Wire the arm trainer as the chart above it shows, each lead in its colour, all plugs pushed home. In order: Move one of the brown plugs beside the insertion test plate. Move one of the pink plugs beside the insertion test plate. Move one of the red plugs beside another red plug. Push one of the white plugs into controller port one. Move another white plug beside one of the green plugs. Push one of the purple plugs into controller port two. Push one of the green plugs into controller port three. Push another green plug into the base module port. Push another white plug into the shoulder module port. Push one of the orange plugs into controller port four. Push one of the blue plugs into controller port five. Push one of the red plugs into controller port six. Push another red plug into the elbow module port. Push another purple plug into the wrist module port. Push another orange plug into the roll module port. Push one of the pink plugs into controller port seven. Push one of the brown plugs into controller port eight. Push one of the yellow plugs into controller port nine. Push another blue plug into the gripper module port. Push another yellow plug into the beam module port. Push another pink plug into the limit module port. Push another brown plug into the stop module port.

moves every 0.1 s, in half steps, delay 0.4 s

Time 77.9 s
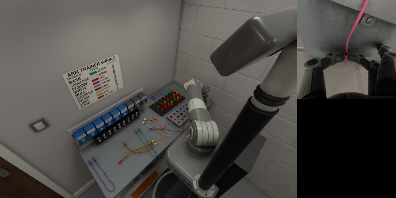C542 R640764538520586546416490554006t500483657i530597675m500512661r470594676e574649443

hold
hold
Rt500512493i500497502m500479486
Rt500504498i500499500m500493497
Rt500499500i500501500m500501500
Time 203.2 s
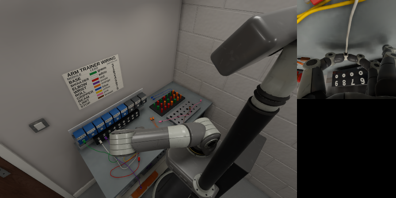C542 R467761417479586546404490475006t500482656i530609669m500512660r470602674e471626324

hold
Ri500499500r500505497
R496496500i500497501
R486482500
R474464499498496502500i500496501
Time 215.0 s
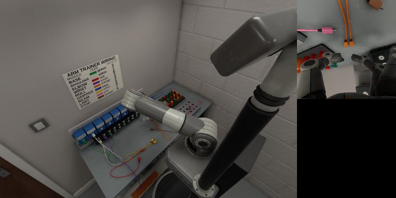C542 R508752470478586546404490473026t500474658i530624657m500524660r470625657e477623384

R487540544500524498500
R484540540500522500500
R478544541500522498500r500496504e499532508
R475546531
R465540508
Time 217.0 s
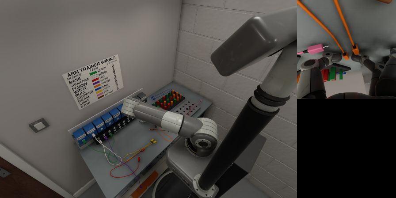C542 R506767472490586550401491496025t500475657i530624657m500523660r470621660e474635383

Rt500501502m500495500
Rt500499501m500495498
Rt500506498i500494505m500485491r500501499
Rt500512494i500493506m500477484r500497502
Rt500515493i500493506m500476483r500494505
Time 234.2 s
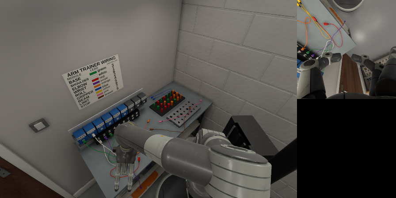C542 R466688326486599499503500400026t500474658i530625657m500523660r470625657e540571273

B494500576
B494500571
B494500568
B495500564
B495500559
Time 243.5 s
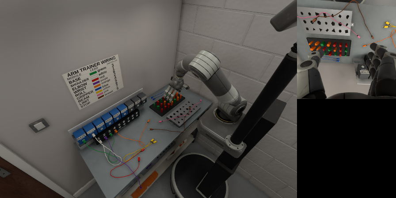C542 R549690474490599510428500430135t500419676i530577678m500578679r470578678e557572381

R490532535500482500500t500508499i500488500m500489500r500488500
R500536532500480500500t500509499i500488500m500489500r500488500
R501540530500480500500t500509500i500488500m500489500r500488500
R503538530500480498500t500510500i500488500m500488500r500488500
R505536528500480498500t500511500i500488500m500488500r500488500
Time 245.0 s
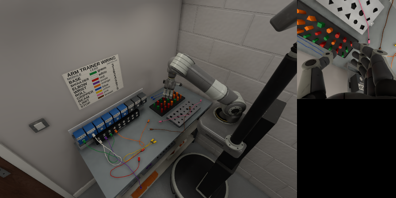C542 R540712500492600501474499404044t500460676i530525678m500527678r470526678e542589415

R471506531500480500500t500505499i500498500m500498499r500498499
R471506533500480500500t500512497i500496499m500495498r500495498
R474506535502480498500t500501500i500501500m500501500r500501500
R471508531502480498500t500499501m500503501r500503501
R469508532500480498500i500503501
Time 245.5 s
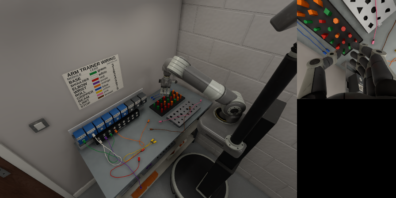C542 R533715509494600500493500400027t500472675i530522678m500522678r470522678e539596422

R469508534500480500500
R470508536502480500500
R470508536502480500500
R468508536502480498500
R468510538502480498500
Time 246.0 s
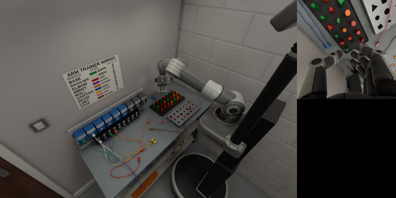C542 R524717518496600499513499401024t500475676i530523678m500523678r470523678e538603430

R466512538500480500500
R466512538500480500500
R468516538502482500500
R469524534502482500500
R473532529502482500500
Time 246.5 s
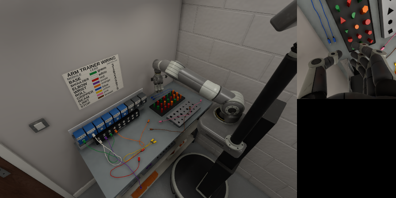C542 R516719528499600499532499405025t500475676i530523678m500523678r470523678e539611439

R477536527502484500500
R482540522502488500500
R486542516502494502500
R491544511502496502500
R495542507
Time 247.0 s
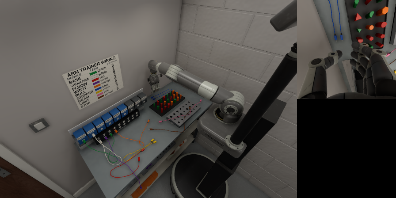C542 R507726537500600499548499412025t500475676i530523678m500523678r470523678e541623450

R496534504
R498528502
R500524500
R502518500
R500506500
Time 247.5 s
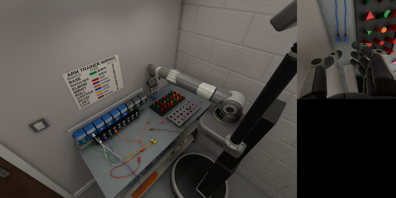C542 R505737541501600500553500415025t500475676i530523678m500523678r470523678e543635456

hold
hold
R504512504
R511526507
R519540510498500500500
R519546512
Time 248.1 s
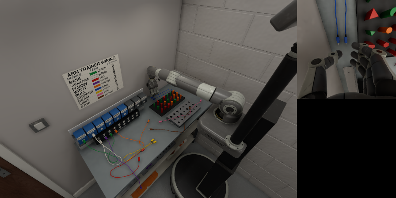C542 R504742541500600500553500415025t500475676i530523678m500523678r470523678e543639456

R517546510
R511542505
R506536503
R502530502
R500528500
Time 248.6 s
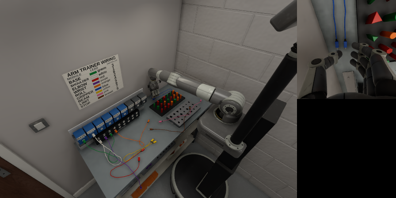C542 R508750543500600499553499415025t500475676i530523678m500523678r470523678e546644460

R500526500
R500524500
R500522500
R500512500
hold
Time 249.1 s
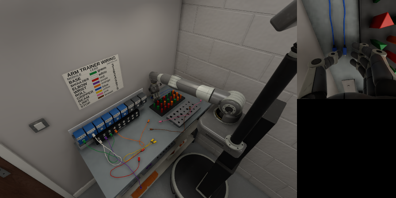C542 R509759544500600499553499415025t500475676i530523678m500523678r470523678e548652462

hold
Rt500503500i500496500m500496500r500496500
Rt500504500i500495500m500495500r500495500
Ri500495500m500495500r500495500
Rt500504500i500495500m500495500r500495500
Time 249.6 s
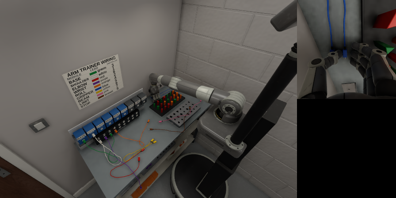C542 R509763544500600500553500415025t500475676i530523678m500523678r470523678e549655463

Rt500504500i500495500m500495500r500495500
Rt500504500i500495500m500495500r500495500
Rt500504500i500495500m500495500r500495500
Rt500499500i500495500m500499500r500495500
Rt500499500i500495500r500495500
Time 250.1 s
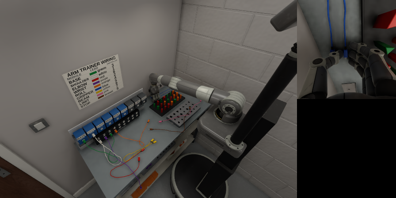C542 R509763544500600500553500415015t500479676i530517678m500517678r470517678e549655463

Ri500495500r500495500
Rt500511496i500496498m500494498r500496498
Rt500522490i500492495m500488495r500492495
Rt500529485i500488493m500483493r500488493
Rm500482493
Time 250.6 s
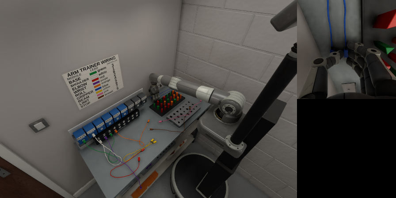C542 R509763544500600500553500415011t500480676i530510678m500514678r470510678e549655463

Rt500524488r500494498
Rt500521489i500494498r500498500
Rm500477491
Ri500495498
hold
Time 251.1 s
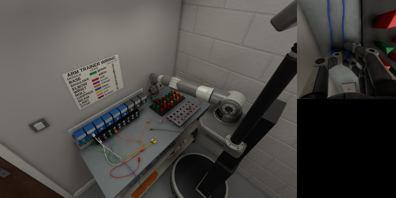C542 R509763544500600500553500415006t500490672i530501673m500519680r470497671e549655463

hold
hold
hold
hold
hold
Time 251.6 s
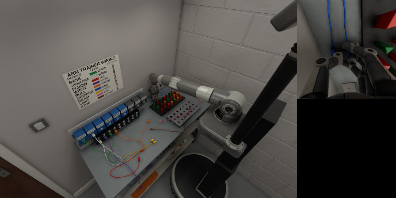C542 R509763544500600500553500415005t500492671i530496672m500520680r470496672e549655463

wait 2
R502506498
R502498498
R502490498
R500478498t500517491i500499500m500472489r500499500
R498468500m500477491r500498500
R500460500t500514493i500498500
R502454500m500477491
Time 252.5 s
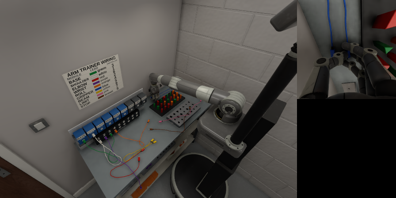C542 R510762544500600499553500415004t500494671i530496672m500522681r470496672e549654463

R500446500t500515492i500498500m500476491r500498500
R500444500t500516491m500476490r500498499
R500454500i500498500m500475490
R500468500t500517491
R500484500m500474490r500499500
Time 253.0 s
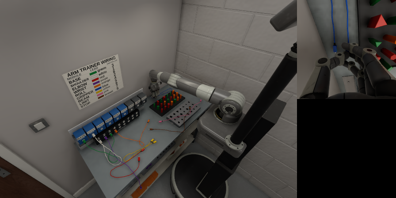C542 R509752544500600500553500415000t500496671i530494672m500517680r470494672e546647460

Ri500499499m500474489
Rt500517490i500498499m500473489r500498500
hold
R502496500m500472489
R506482503504498502500t500518489r500499500
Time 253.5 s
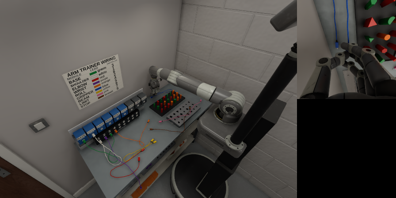C542 R509743544500600500553500415000t500497672i530492672m500517681r470492671e545639459

R513466509509496505500
R519444512513494511500
R526428517516490514500
R533420523518488516500
R535424528518488516500
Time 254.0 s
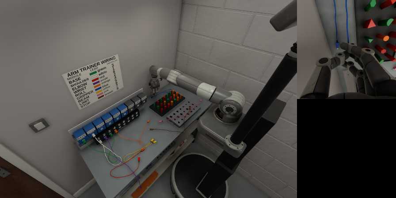C542 R510741545499600502554502416000t500497672i530490671m500516681r470490671e544637458

R538432534516486518500
R540444538516486520500
R543460546514486521500
R542476552513484523500
R542494556509482523500
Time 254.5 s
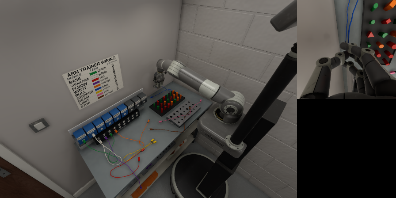C542 R518721551483597516560523423000t500497672i530490671m500516681r470490671e543617450

R542506556507480523500
R543512558505480524500e567526575
R540516556501480524500e573542578
R538518556501480526500
R540512556501482528500
